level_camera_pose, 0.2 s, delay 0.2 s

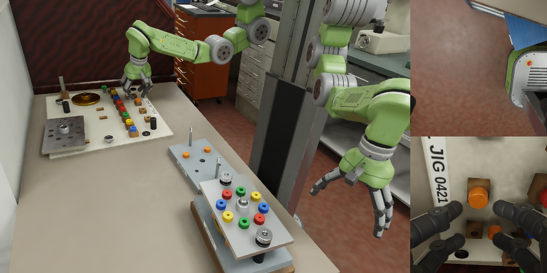R -242 466 1032, -18 94 29, -85 0 -53, 28, tips 19 -22 147, 18 22 146, -18 22 147, -18 -22 147. L 350 447 449, 0 100 0, -64 0 77, 126, tips 18 74 147, 18 -74 147, -18 -74 147, -18 74 147. Base. Camera 520, 4 53 84, 100 -7 0
R440617508482594529415500447028t500500500i500500500m500500500r500500500 L588612362500600500436500577126t500500500i500500500m500500500r500500500 B500500500

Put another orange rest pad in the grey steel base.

R440619508482594529416500446017t500506500i500495500m500493500r500509500
